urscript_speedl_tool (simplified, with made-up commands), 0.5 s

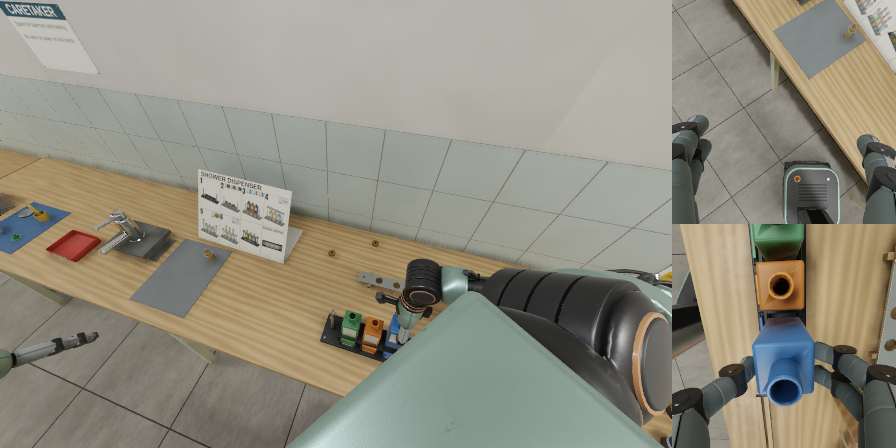R 174 678 255, 0 100 0, 29 0 96, 45, tips 0 -31 145, 12 31 146, -12 31 146. L -505 470 112, -20 91 37, 82 -5 56, 126, tips 0 75 145, 12 -74 147, -12 -74 147. Base. Head -35 47. Camera 1677, 0 73 68, 100 0 0

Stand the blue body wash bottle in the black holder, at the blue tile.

right: speedl(in_tool([0.001, -0.001, 0.027, 0.01, 0.02, 0.00]), a=5)
right: rq_move(195)
right: set_thumb([0.000, 0.000, 0.000])
right: set_index([0.000, 0.000, 0.000])
right: set_middle([0.000, 0.000, 0.000])
left: speedl(in_tool([0.000, 0.000, 0.000, 0.00, 0.00, 0.00]), a=5)
left: rq_move(0)
left: set_thumb([0.000, 0.000, 0.000])
left: set_index([0.000, 0.000, 0.000])
left: set_middle([0.000, 0.000, 0.000])
set_base([0.000, 0.000, 0.000])
set_head([0.00, 0.00])
